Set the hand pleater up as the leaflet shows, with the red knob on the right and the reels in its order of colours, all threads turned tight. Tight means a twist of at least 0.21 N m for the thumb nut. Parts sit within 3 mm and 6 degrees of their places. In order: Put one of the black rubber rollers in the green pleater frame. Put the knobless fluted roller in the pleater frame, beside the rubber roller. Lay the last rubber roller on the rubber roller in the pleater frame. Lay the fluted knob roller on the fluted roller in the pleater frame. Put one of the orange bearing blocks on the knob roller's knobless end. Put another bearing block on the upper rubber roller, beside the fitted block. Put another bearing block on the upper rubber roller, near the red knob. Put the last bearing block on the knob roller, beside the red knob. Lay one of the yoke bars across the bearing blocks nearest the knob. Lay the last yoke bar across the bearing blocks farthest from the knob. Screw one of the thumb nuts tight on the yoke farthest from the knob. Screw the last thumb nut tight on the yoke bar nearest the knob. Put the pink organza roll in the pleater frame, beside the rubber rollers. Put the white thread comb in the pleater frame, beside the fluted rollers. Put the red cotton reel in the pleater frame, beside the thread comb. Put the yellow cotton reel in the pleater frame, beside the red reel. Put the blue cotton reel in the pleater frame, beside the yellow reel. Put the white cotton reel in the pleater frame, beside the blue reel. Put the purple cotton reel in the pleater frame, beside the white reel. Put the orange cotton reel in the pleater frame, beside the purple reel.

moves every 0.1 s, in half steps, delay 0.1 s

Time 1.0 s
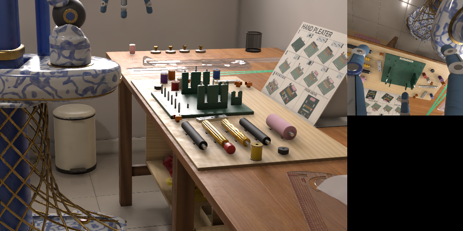C517 R466549693500600500498500600142t500418647i571541647m429541647e392478728

hold
B503496500
B512486500
B522474500
B528467500
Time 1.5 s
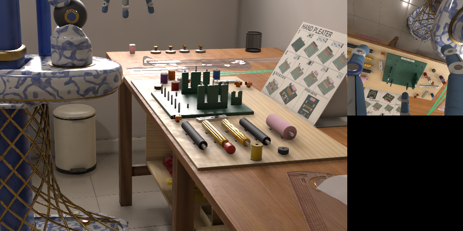C517 R471549688501600499498501600142t500418647i571541647m429541647e397478723

B527469500
B520477500
hold
hold
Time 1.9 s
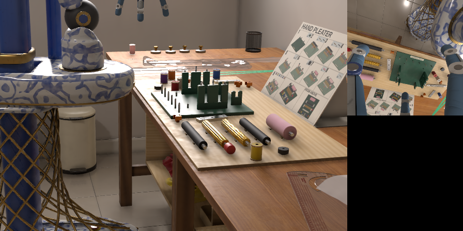C517 R479550678500600500498500600142t500418647i571541647m429541647e405478714

hold
hold
hold
hold
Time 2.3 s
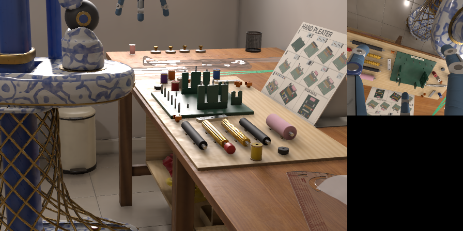C517 R479550678500600500498500600142t500418647i571541647m429541647e405478714

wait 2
Rt500503500i497499500m503498500
Rt500509500i492496500m507496500
Rt500512500i490494500m510494500
Rt500510500i491494500m509495500
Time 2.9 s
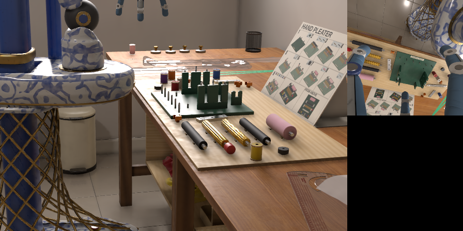C517 R479549679500600500498500600135t500424647i565538647m435538647e405478714

Rt500507500i491494500m509495500
Rt500506500i491495500m509495500
Rt500505500i491495500m509495500
Rt500506500i491495500m509495500
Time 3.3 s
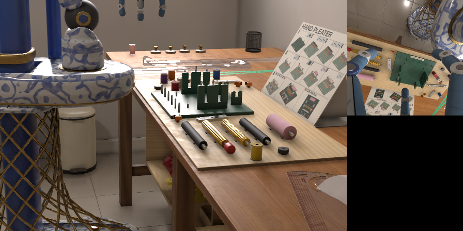C517 R479549679500600500498500600110t500435647i554531647m446531647e405478714

Rt500507500i491495500m509495500
Rt500508500i490495500m509494500
Rt500508500i490494500m510494500
R505498496498504501500t500508500i490494500m510494500
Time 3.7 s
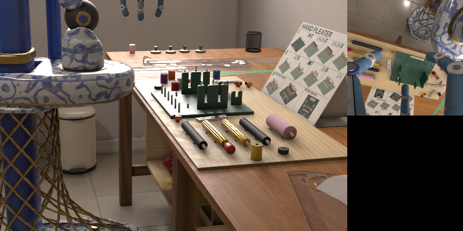C517 R479549679500600500498500600091t500442647i545526647m455526647e405478714

R516498490494512500500t500508500i490494500m510494500
R532500483489522499500t500508500i495497500m505498500e542488524
R547504476485530501500t500510500i495497500m505497500e567484534
R560512467483538499500t500512500e588484533
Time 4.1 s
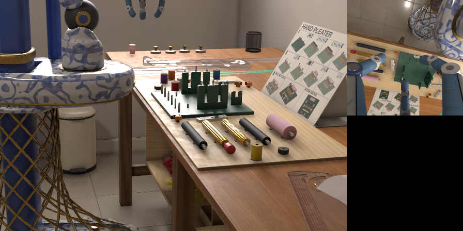C517 R483549676500600494509506599067t500453647i534519647m466520647e414476718

R570524457483544499500t500504499i492495498m508495498e601490523
R577540448484548497500t500502499i499499499m501499499
R582562438486552496500t500503500
R584586429488554496500e632522472
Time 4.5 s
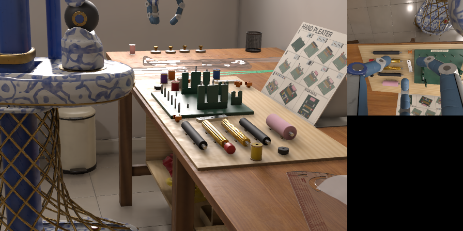C517 R498556666496599484540516590055t500461646i529516646m471517646e438476720

R578610425494556494500e627534446
R565630423501556491500t500501500e611548424
R551640428505556490500e597558414
R537644435509556489500e575564405
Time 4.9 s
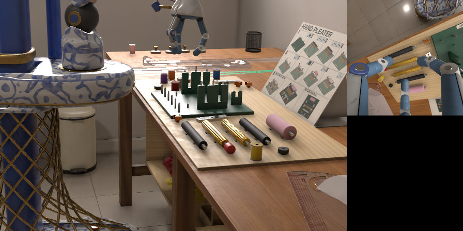C517 R513579651492599485572516568055t500464647i531517646m469518646e463486705

R525640443510552486500e554564403
R516628454510548486500e535562410
R509606465511542488500e520556423
R504580475509532489500e509546440
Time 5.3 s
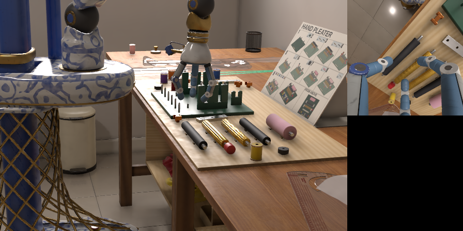C517 R518605641495600494591507541055t500464647i531517646m469518646e471496690

R503554484506522492500e500530458
R499528492502512495500e499516477
R501510496
hold
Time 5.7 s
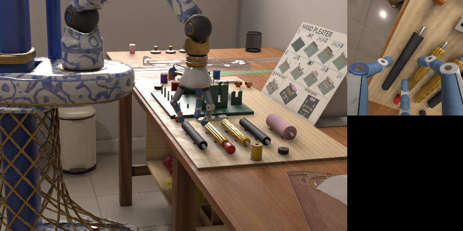C517 R519617637499600500597501525055t500464647i531517646m469518646e473503681

hold
R502508493
R506518485
R508530480502500499500
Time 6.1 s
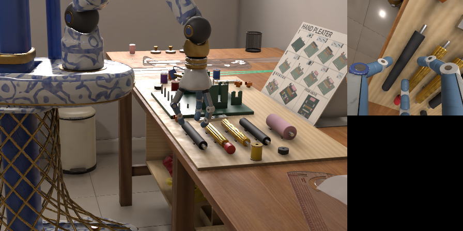C517 R519619636500600500597500525055t500464647i531517646m469518646e473505680

R506536481
R504534486
R501528496
R500516500
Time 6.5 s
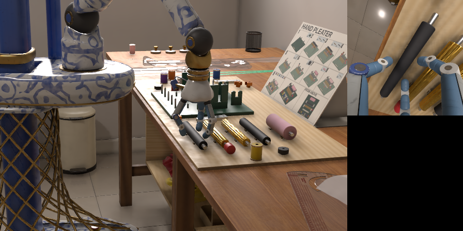C517 R520626633500600501597500525055t500464647i531517646m469518646e475510676

hold
hold
hold
Rt500510502i494497502m506497502
Rt500514500
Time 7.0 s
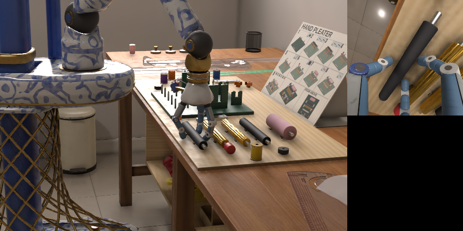C517 R520627633500600500597500525053t500466647i530517647m469517647e476511676

Rt500515499i494497502m506497502
Rt500517497i492495501m508496501
Rt500516496i491495499m507497501
R501502502500500500500t500515496i490494498m507496501
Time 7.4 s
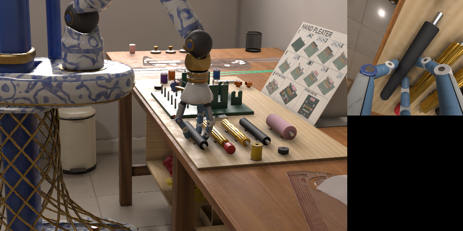C517 R520626633500600500597500525038t500478648i524515649m474516649e475511676

Rt500517496i489492497m508494500
Rt500518494i490491497m508493499
Ri491491497
Ri492491497
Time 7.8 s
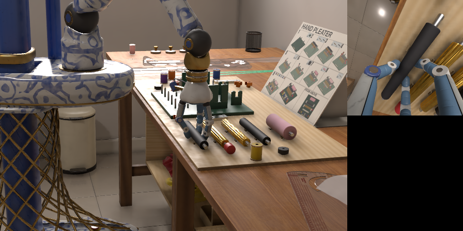C517 R520626633501600499597500525035t500481649i522516650m474517651e475510676

Ri493490497m507493498
hold
R503504503
R503492503
R504474507
R507448525
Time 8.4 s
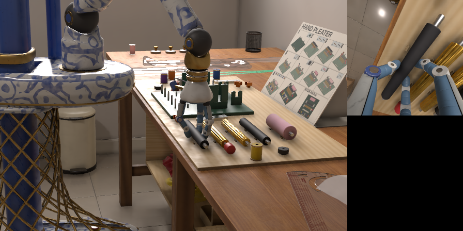C517 R520625633500600500597500525034t500482649i522517650m475517651e475510676

R508432548503500501500
R509430571m507492498
R513436587504500501500m507492499
R516444596
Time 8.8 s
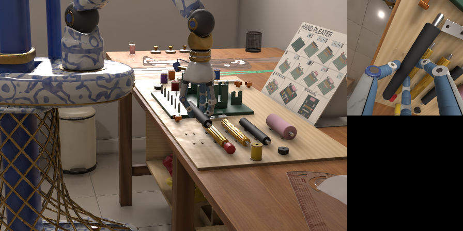C517 R522612644500600501597500525034t500482649i522517650m476518651e472501684

R515452600t500515493m507492499
R515458600503500503500
R514460603505500502500
R517464604
